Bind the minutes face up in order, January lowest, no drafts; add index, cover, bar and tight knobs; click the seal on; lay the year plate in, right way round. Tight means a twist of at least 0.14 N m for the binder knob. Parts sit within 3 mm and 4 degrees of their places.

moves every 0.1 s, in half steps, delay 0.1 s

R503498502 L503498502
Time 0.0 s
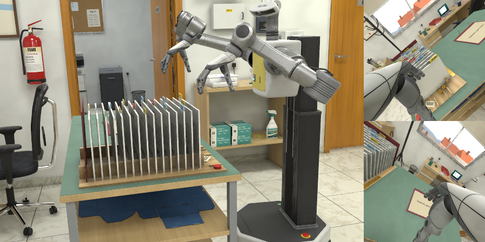C513 R492542731500600500401500489104t509490633i525612635m507613635r489613631e506501821 L531552629500600500599500511104t509510633i525388635m507387635r489387631e627550611

R502494504 L503494502
R501484503e499488497 L501484503e498484499
R501470503e499474497 L501468503e498470499
R503458502e499462497 L503456502e498460499
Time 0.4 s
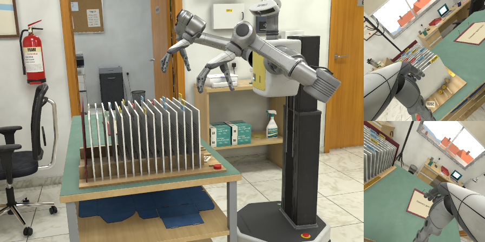C513 R492540731500600500401500489104t509490633i525612635m507613635r489613631e506500821 L531550629500600500599500511104t509510633i525388635m507387635r489387631e627548611

R505448503e499456497 L505448503e497454498
R503448502e499456497 L503448502e497450498
R501456503e499460497 L501454503e498456499
R501460503e499462497 L501458503e498458499
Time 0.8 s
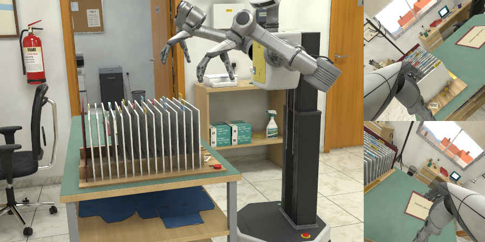C513 R492530732500600500401500489104t509490633i525612635m507613635r489613631e507490821 L531539629500600500599500511104t509510633i525388635m507387635r489387631e627539610

R503458502e499462497 L502458501e498460499
R503458502e499462497 L503458502e498460499
R503460502e499464497 L502460504e500462500
R502462504e499464497 L502462504e500462500
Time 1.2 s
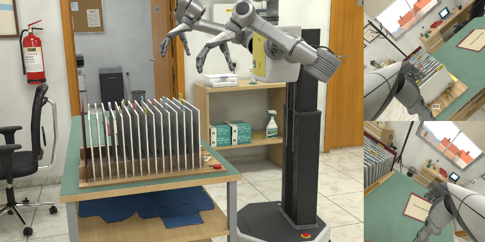C513 R492521731500600500401500489104t509490633i525612635m507613635r489613631e507481821 L531530629500600500599500511104t509510633i525388635m507387635r489387631e627530610

R502460504e499464497 L503460502e500460500
R503460502e499464497 L503458502e498460499
R503462502e499466497 L502460504e497462501
R503464502e498466496 L502462504e497464501
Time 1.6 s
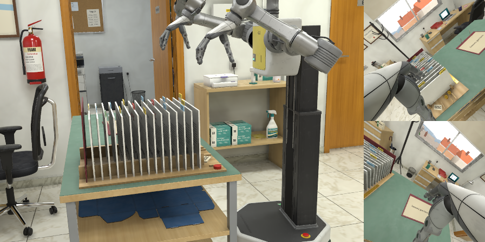C513 R492513732500600500401500489104t509490633i525612635m507613635r489613631e507473821 L531522629500600500599500511104t509510633i525388635m507387635r489387631e627522610

R501470503e497468498 L503470502e502468501
R501482503e497480498 L503482502e500480500
Le500494500
hold
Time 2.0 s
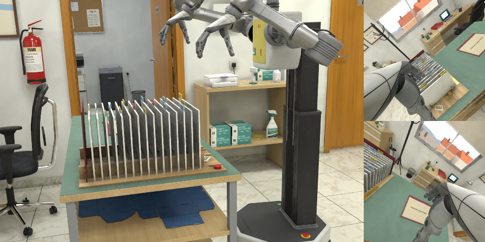C513 R492508731500600500401500489104t509490633i525612635m507613635r489613631e506466821 L531517629500600500599500511104t509510633i525388635m507387635r489387631e627515611

hold
hold
hold
B499502497
B497507488
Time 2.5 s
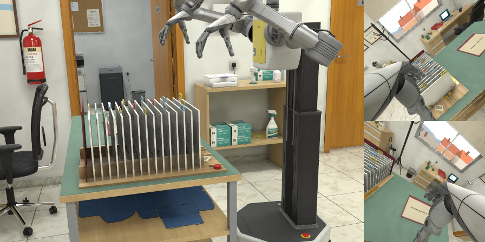C513 R492508731500600500401500489104t509490633i525612635m507613635r489613631e506467821 L531517629500600500599500511104t509510633i525388635m507387635r489387631e627515611

B494515476
B492522464
B490529454
B488535445
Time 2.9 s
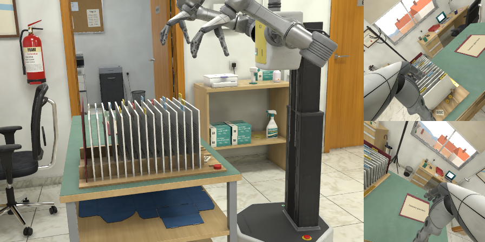C513 R492508736500600500400500495104t509490633i525612635m507613635r489613631e513466823 L525517631500600500600500505104t509510633i525388635m507387635r489387631e620516606

L502498501 B486539437
B485543430
B485546425
B484548423
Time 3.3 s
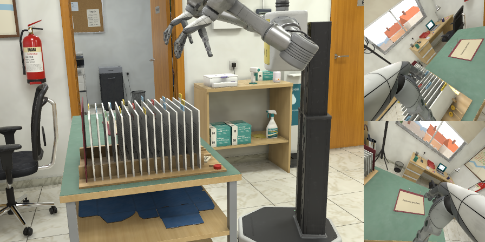C513 R496508745500600500401500514104t509490633i525612635m507613635r489613631e533467827 L509517635500600500599500486104t509510633i525388635m507387635r489387631e597515594

B484548423
B484548423
B485545427
B485542432
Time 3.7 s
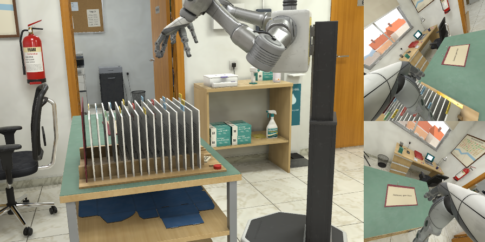C513 R503508755500600500407500536104t509490633i525612635m507613635r489613631e558467827 L490517646500600500593500464104t509510633i525388635m507387635r489387631e566515585

B487538440
B489532449
B491526458
B493519469
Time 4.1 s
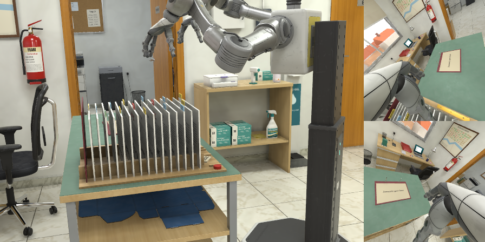C513 R510508762500600500415500553104t509490633i525612635m507613635r489613631e577467824 L477517658500600500585500447104t509510633i525388635m507387635r489387631e541515584

B495511481
R506498502
hold
hold
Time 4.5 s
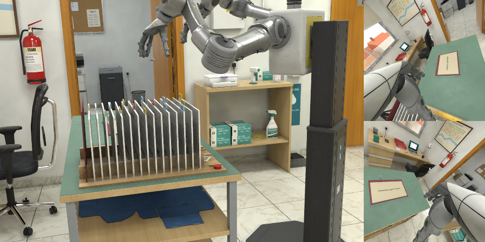C513 R513508765500600500419500558104t509490633i525612635m507613635r489613631e584467822 L473517662500600500581500442104t509510633i525388635m507387635r489387631e532515584

hold
hold
hold
hold
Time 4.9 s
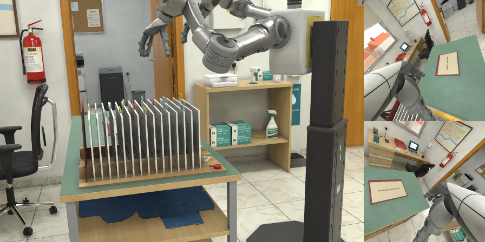C513 R513508765500600500419500558104t509490633i525612635m507613635r489613631e584467821 L473517663500600500581500442104t509510633i525388635m507387635r489387631e533515584

hold
hold
Li499500500m500502500
L503498499i497500500m499521498r499511501
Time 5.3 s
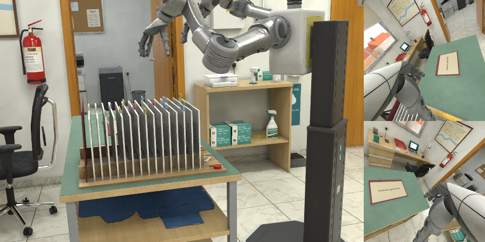C513 R513508765500600500419500558104t509490633i525612635m507613635r489613631e584467821 L474517663500600500581500442104t509510633i525388635m507387635r489387631e533515584

Li494500500m498547484r499545493
Li493500500m500558458r500563468
Lm501542454r501554444
R504498501 Li497500500m502518467r502525450
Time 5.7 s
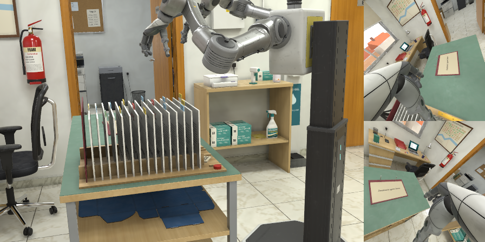C513 R513508765500600500419500558104t509490633i525612635m507613635r489613631e584467821 L473517662500600500581500442082t509510633i519388634m505435618r487432623e533515584

hold
Lm500501493r500500492
Lm500500495r500500497
L502496501499500502500
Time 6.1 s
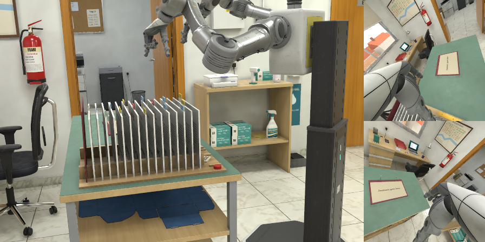C513 R513508765500600500419500558104t509490633i525612635m507613635r489613631e584467821 L473517663500600500581500442073t509510633i516388634m507453584r489457573e533515584

L489492505497504508500
L472482513494512520500
L450470520488518535500
L432456526481524550500
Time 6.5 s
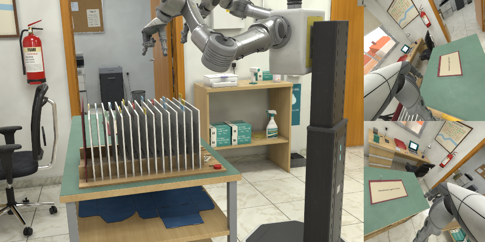C513 R513508765500600500419500558104t509490633i525612635m507613635r489613631e584466821 L470516664493600498579504439074t509510633i516388634m507453580r489457571e531514585

L417438530472532563500
L410420533461538575500e473456518
Re498500499 L409400538449540586500e471454521
Re498504499 L416382542435542596500e477446520
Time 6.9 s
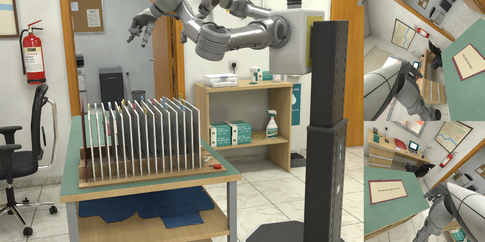C513 R513508765500600500419500558104t509490633i525612635m507613635r489613631e584466821 L450503669450585484557518420074t509510633i516388634m507453580r489457571e526504588

L431368548421544606500e482438519
L454360553409544610500e490438515
L480366561399542610500e495444511
L506382567390538609500e502444508
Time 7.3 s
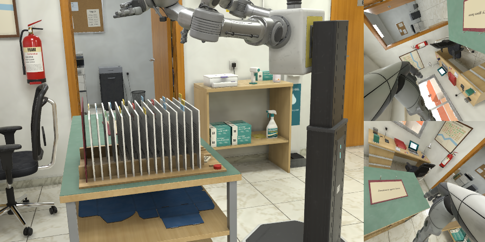C513 R513508765500600500419500558104t509490633i525612635m507613635r489613631e584466821 L432473679404515478522493403074t509510633i516388634m507453580r489457571e522489592

L525410570386534607500e508444506
L539444567388530598500e515446503
L543478558392524588500e517454500
L542504545400520577500e517466497
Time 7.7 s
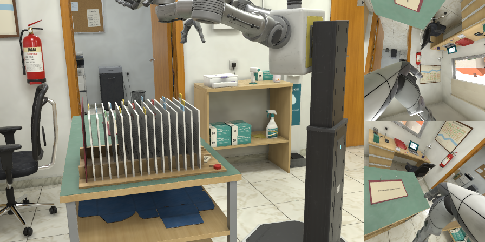C513 R513508765500600500419500558104t509490633i525612635m507613635r489613631e584466821 L436450695422442522528435429074t509510633i516388634m507453580r489457571e525475593

L536524532411518563500e517470497
L528534516427514550500
L520530506445512538500
L512524501463508523500
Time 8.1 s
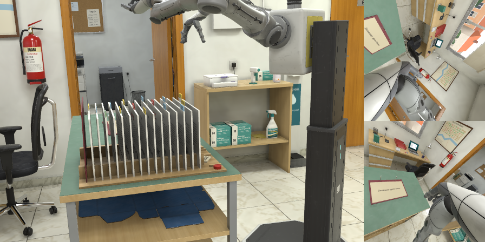C513 R513508765500600500419500558104t509490633i525612635m507613635r489613631e584466821 L444454705458443571558423473074t509510633i516388634m507453580r489457571e529467592

L508512498482504509500
hold
hold
L506498499
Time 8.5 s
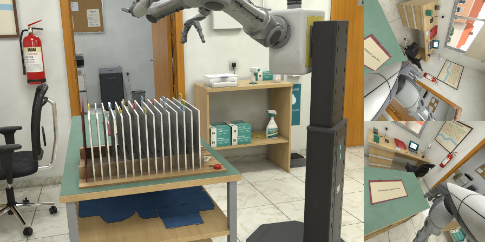C513 R513508765500600500419500558104t509490633i525612635m507613635r489613631e584466821 L445458705466452581565426484074t509510633i516388634m507453580r489457571e531464592

hold
L507498497
L509496497
L509496497
hold
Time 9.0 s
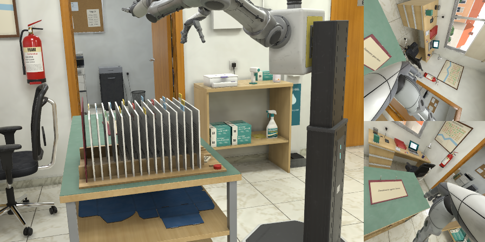C513 R513508765500600500419500558104t509490633i525612635m507613635r489613631e584466821 L446458705466452581565426484074t509510633i516388634m507453580r489457571e531464592

hold
hold
hold
L506500499496500502500
L509512497483502510500
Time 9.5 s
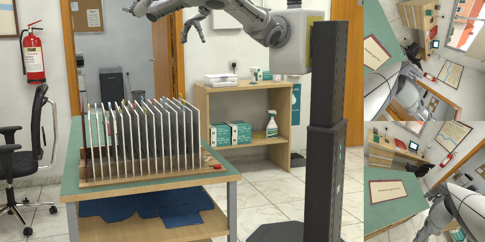C513 R513508765500600500419500558104t509490633i525612635m507613635r489613631e584466821 L446458705466452581565426484074t509510633i516388634m507453580r489457571e531464592

L513534492460506524500
L515560478435512536500
L513592456412516544500
L507624418390518548500
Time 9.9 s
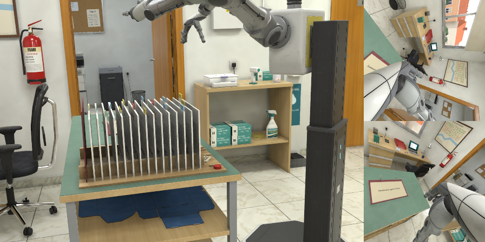C513 R513508765500600500419500558104t509490633i525612635m507613635r489613631e584466821 L448467704476473593576435501074t509510633i516388634m507453580r489457571e534461591

L501650370376520544500e547476484
L500662319365520534500e552480480
L506658274364520522500e553488478
L516642245372516507500e553494478
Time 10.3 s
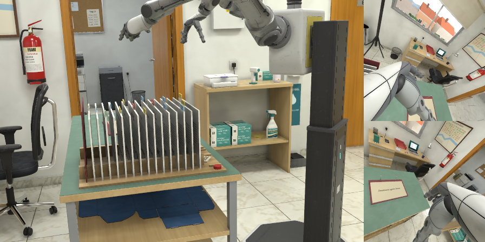C513 R513508765500600500419500558104t509490633i525612635m507613635r489613631e584466821 L449501677486551585594479528074t509510633i516388634m507453580r489457571e546456586

L532614246386514493500e548502479
L542584275405510486500e538506483
L544556325429506483500e528508487
L533530387454502486500e512506493
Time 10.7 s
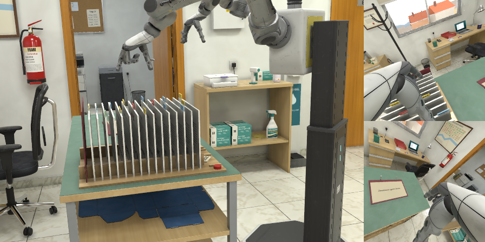C513 R513508765500600500419500558104t509490633i525612635m507613635r489613631e584466821 L455530622494598521597501525074t509510633i516388634m507453580r489457571e558456581

L517510451478500493500e498504499
hold
hold
hold
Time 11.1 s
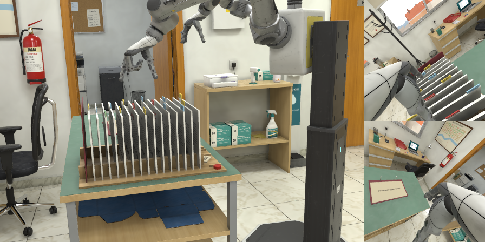C513 R513508765500600500419500558104t509490633i525612635m507613635r489613631e584467821 L459534606500600501597500523074t509510633i516388634m507453580r489457571e561456580

hold
hold
L503496502
L502496504
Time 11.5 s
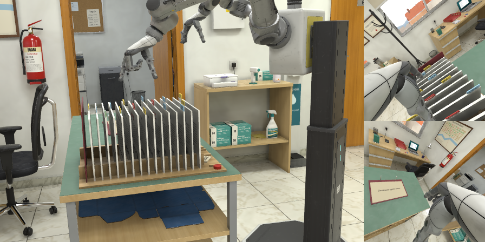C513 R513508765500600500419500558104t509490633i525612635m507613635r489613631e584467821 L459534606500600501597499524074t509510633i516388634m507453580r489457571e561456580

hold
hold
hold
hold
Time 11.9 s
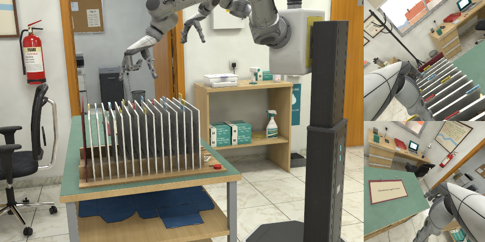C513 R513508765500600500419500558104t509490633i525612635m507613635r489613631e584467821 L459534606500600501597500524074t509510633i516388634m507453580r489457571e561456580

L504524501499500502500t501496501i500506501
L504550501t501492501i500510501
L502562501t502490501i500512501
L502562501t502489500i500511500
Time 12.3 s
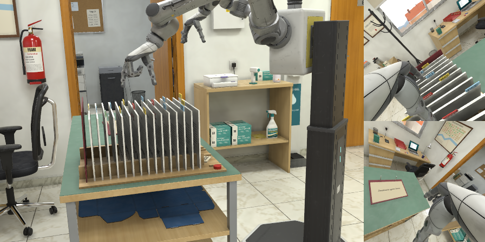C513 R513508765500600500419500558104t509490633i525612635m507613635r489613631e584467821 L459541606500600500597500524063t510504634i516396635m507453580r489457571e559456581

L504548501t502491500i500510500
L504530501t502491500i500510500
L504514501t502491500i500510500
Lt502490500i500511500
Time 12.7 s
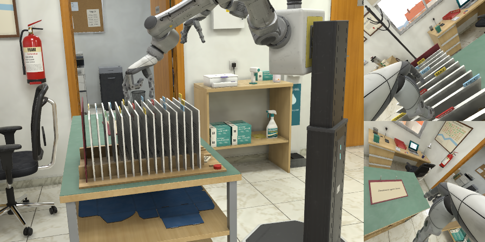C513 R513508765500600500419500558104t509490633i525612635m507613635r489613631e584467821 L459551606500600500597500523045t512492634i516409635m507453580r489457571e554458582

L504498501t502491500i500511500
Lt502491500i500511500
Lt501492500i500511500
Lt501493500i500511500
